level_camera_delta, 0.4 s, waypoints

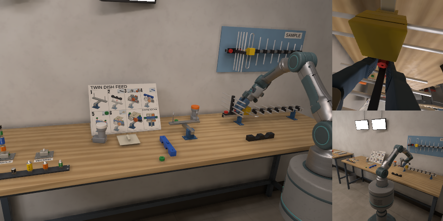R 516 531 1599, -57 82 -9, 18 1 -98, 25. Base. Camera 631, 2 33 94, 100 -5 0

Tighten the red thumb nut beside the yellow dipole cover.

R488500498499585502496 B500500500
